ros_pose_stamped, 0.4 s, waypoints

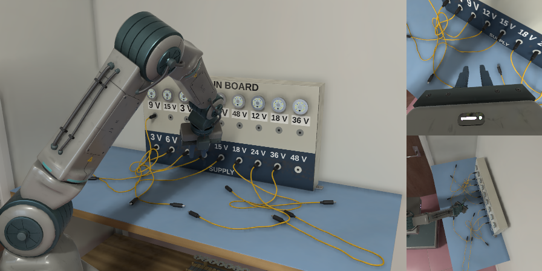R 604 81 140, 35 47 -81, 80 -60 0, 26. Base. Camera -253 -696 545, 72 63 -29, 66 -75 -2
pose: {position: {x: 0.6036, y: 0.0813, z: 0.1404}, orientation: {x: -0.849, y: -0.427, z: -0.278, w: 0.139}}
gripper: {position: 0.0259}
base: {forward: 0.0000, left: 0.0000, turn_left: 0.000}

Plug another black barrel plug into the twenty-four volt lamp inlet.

pose: {position: {x: 0.5133, y: 0.0104, z: 0.0874}, orientation: {x: -0.712, y: -0.614, z: -0.257, w: 0.223}}
